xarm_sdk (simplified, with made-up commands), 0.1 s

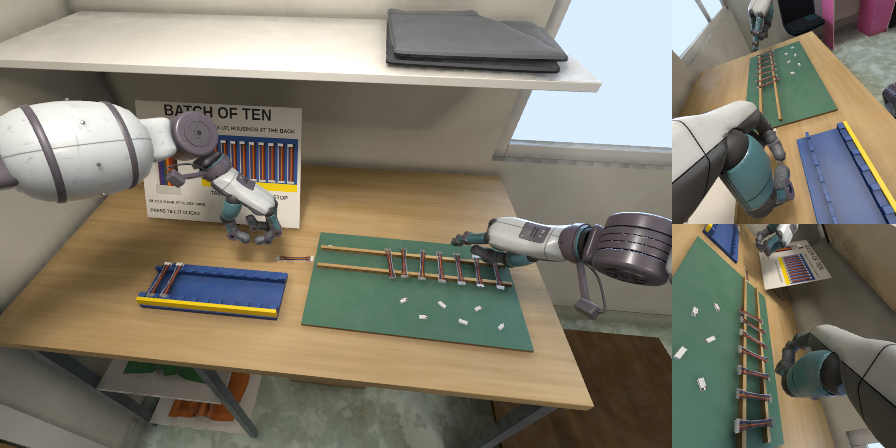R 637 -336 91, 41 -10 -91, 58 80 17, 0, tips 44 96 117, 40 136 150, 7 50 80. L 680 185 82, -21 13 -97, -5 99 14, 0, tips 24 -43 133, 27 -73 135, 9 -54 92. Base. Head 0 46. Camera 203 0 630, 70 0 -72, 0 -100 0
right.set_servo_cartesian([637.2, -336.0, 90.7, 169.2, 22.6, 140.0])
right.set_gripper_position(0)
right.move_thumb(44.0, 95.9, 117.1)
right.move_index(40.1, 136.1, 149.8)
right.move_middle(7.3, 49.6, 80.2)
left.set_servo_cartesian([680.3, 185.2, 82.5, 171.7, -11.8, -175.2])
left.set_gripper_position(0)
left.move_thumb(23.9, -43.4, 133.4)
left.move_index(26.9, -72.9, 135.2)
left.move_middle(9.0, -53.8, 91.7)
base.move(0.0, 0.0, 0.0)
head.move(-0.1, 45.7)

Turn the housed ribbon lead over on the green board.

right.set_servo_cartesian([637.0, -335.7, 90.9, 169.2, 22.6, 140.0])
right.move_thumb(44.0, 96.0, 117.0)
right.move_index(40.0, 136.0, 150.1)
right.move_middle(7.3, 49.6, 80.1)
left.set_servo_cartesian([682.6, 164.9, 77.4, 164.9, -9.4, -160.1])
left.set_gripper_position(20)
left.move_thumb(23.8, -42.6, 133.5)
left.move_index(26.7, -75.3, 135.3)
left.move_middle(8.9, -54.0, 91.8)
base.move(-0.1, 0.1, 0.0)
